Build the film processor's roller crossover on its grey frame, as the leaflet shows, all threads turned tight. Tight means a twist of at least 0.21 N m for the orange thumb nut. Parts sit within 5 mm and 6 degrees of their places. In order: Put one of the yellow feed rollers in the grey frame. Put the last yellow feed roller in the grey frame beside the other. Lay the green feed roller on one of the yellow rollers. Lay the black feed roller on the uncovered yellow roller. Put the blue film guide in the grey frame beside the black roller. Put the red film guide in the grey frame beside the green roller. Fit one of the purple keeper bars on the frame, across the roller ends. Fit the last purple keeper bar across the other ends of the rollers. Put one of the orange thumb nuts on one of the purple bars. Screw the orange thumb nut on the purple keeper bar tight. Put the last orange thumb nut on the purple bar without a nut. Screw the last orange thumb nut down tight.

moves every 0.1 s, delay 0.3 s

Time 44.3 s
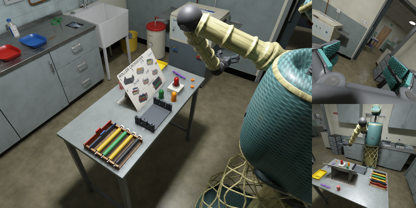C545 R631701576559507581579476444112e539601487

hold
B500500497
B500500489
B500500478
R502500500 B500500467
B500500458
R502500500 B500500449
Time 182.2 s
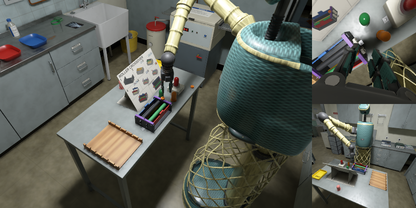C545 R520738530500600500600500507036e564597605

R518497516500481500500
R517497516500481500503
R517498516501482499500
R518499516501482499500
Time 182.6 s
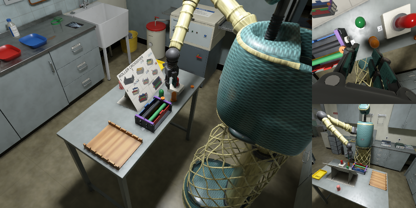C545 R529735538500600500592500539036e574594611

R518501517500481500500
R518502517500481500500
R518503516500481500500
R518504516501481500500
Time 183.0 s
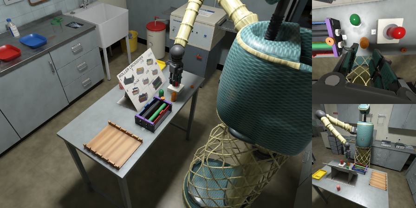C545 R536734546501600500577499564039e584592615

R517504516501481500500
R517505515500481500500
R518507516500481500500
R518508517501481500500
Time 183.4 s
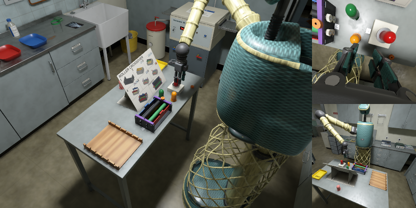C545 R545736553500600500555500584039e594591619

R517509516501482499500e516503507
R517510516500482499503e516503506
R518511516500481500500e514500504
R518512516501481500500
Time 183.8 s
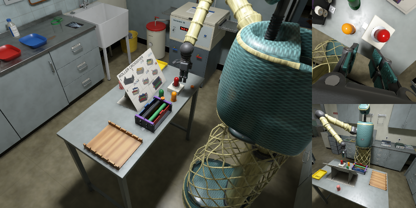C545 R553739561500600500528500596039e602591622

R518513516501481500500
R517514516500481500500
R517514516500482500500
R517516516501482500500
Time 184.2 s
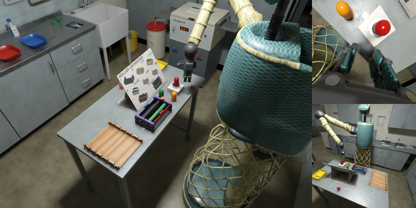C545 R560744568500600500500500600042e609592624

R517519515501482500500
R516523514500483500500
R513527511500486500500
R510529508500490500500
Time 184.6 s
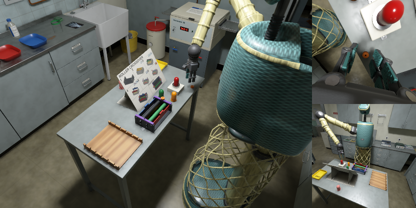C545 R568751575500600500471500596042e612593625

R506524505500494500500
R502516501
R500508499
R500502499501500500500
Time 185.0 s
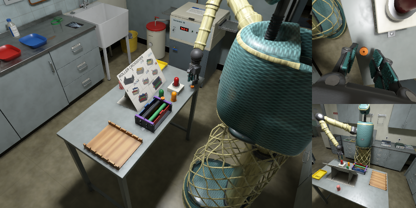C545 R574762580500600500451500587042e610600628

hold
hold
R500508499
R500515500
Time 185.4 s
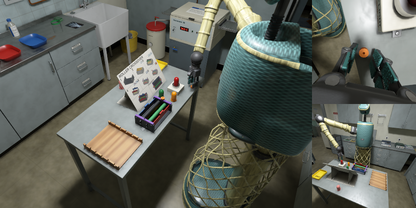C545 R575767581500600500449500586042e609605629

R500516500
R500512500
R501506499
R500501499
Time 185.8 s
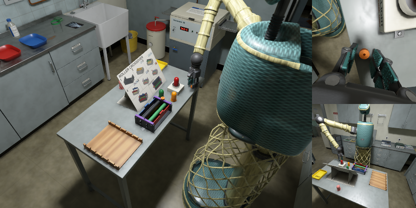C545 R575770581500600501449499586042e608609630

hold
R499500500500500500460
R500500500500500500460
R500499499500500500460
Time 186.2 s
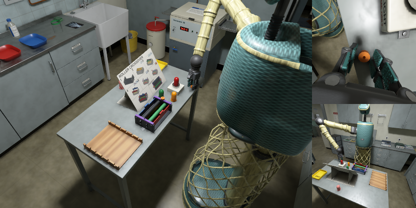C545 R575774581500600501449499586042e608612631

R500499499500500500472
hold
R500496500
R500492500
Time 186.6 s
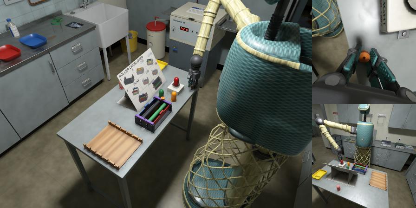C545 R575774581500600500449500586023e608612631

R500487499e503488497
R500486499e503486497
R500490499e502489498
Re499496499
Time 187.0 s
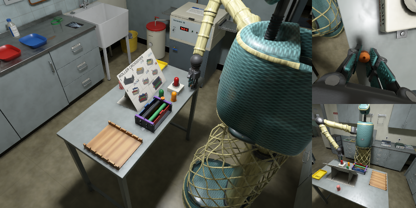C545 R575772581500600500449500586022e608610631

hold
hold
R497495490500496500500
R494488479500492500500
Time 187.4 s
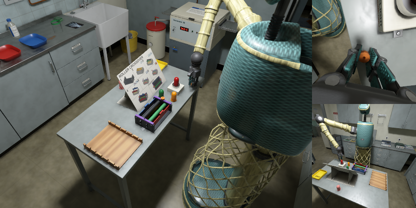C545 R575768581500600500449500586022e609606630

R489482466500488499500
R484478458500484499500e462485483
R481477454500482500500e458484479
R480478453499482500500e453482474
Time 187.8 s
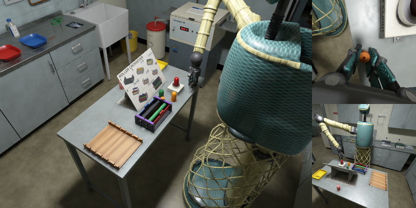C545 R574766577500600500444500583022e606605628

R479479455499482500500
R476480456499481500500
R475482457499481500500
R473484458500481500500
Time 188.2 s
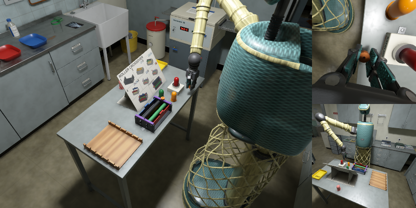C545 R566756557501600501425500566022e586598619

R471486460500481500500
R469487463499481500500e461477448
R468489464499481500500
R467490465499482500500
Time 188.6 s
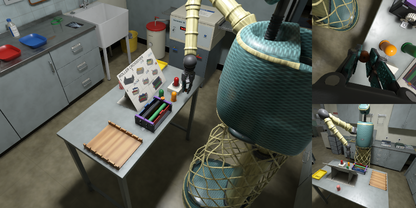C545 R554748539501600501409500541022e564588600

R464491465499481500500
R463493466500481500500e477484445
R462494469500481501500e483491457
R461496471499481501500e486497469
